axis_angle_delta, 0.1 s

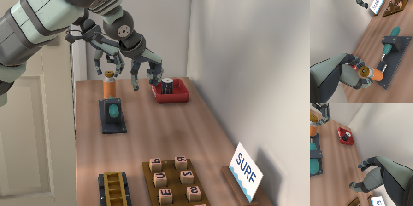R 456 -187 993, 0 0 -100, 98 18 0, 45, tips 13 10 104, 20 68 105, 5 68 105, -9 33 56. L 474 66 936, -1 1 -100, -76 65 1, 40, tips 13 -13 104, 20 -65 105, 5 -65 105, -8 -33 55. Base. Camera -70 -1038 1415, 50 75 -43, 84 -54 3

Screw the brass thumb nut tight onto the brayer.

right position: 0.0 -0.1 0.0; rotation: 0.92 -0.37 -0.10 0.1; gripper: 4.5; thumb: 0.0 0.0 0.0; index: 0.0 -0.1 0.0; middle: 0.0 -0.1 0.0; ring: 0.0 0.0 0.0
left position: 0.0 -0.3 0.0; rotation: 0.00 -0.02 1.00 26.0; gripper: 3.0; thumb: 0.0 -0.5 0.0; index: 0.0 0.5 0.0; middle: 0.0 0.5 0.0; ring: 0.0 0.0 0.0
base: 0.0 0.0 0.0
